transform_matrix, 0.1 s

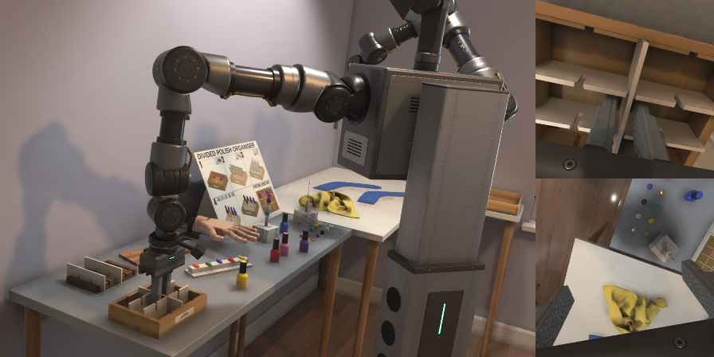R 516 -83 387, 0 0 -100, 26 97 0, 110. L 6 656 40, 0 1 -100, -66 75 1, 17. Base. Camera -1186 908 628, 90 -37 -23, -35 -93 10
right matrix: -0.966 0.257 -0.003 0.516 0.257 0.966 0.004 -0.083 0.005 0.003 -1.000 0.387; gripper: 0.110
left matrix: -0.749 -0.662 0.000 0.006 -0.662 0.749 0.008 0.656 -0.005 0.006 -1.000 0.040; gripper: 0.017
base: 0.000 0.000 0.000

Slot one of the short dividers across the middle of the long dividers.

right matrix: -0.966 0.257 -0.003 0.516 0.257 0.966 0.004 -0.082 0.004 0.003 -1.000 0.387
left gripper: 0.024
